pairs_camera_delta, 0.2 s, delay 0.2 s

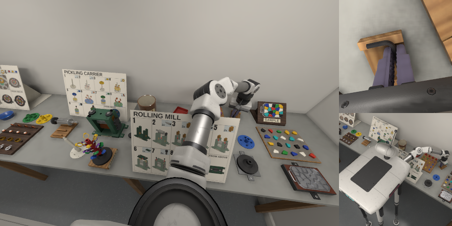R 429 17 759, 0 70 71, -89 -33 32, 6. Base. Head 9 46. Camera 1458, 0 -70 -72

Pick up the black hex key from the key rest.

position x=-27 y=-40 z=-48 rotation rx=+0.1 ry=-2.6 rz=-2.8 grip=-6 | head pan=-0.2 tilt=+0.0
